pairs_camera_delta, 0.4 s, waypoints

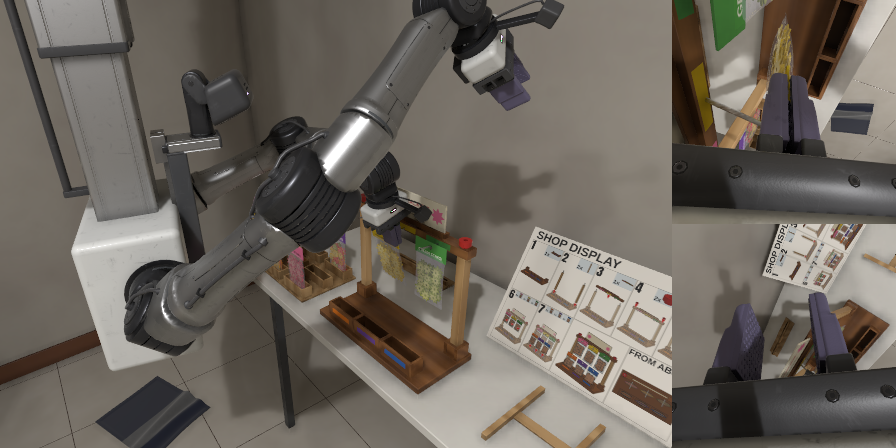R 271 -206 720, 70 51 50, -21 81 -54, 38. L 126 31 1060, 25 79 56, -77 52 -38, 1. Camera 801, -4 -90 -44

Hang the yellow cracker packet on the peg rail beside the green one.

R: position x=+0 y=+0 z=+0 | L: position x=+6 y=-3 z=+6 rotation rx=-0.2 ry=-0.2 rz=+0.6 grip=-1
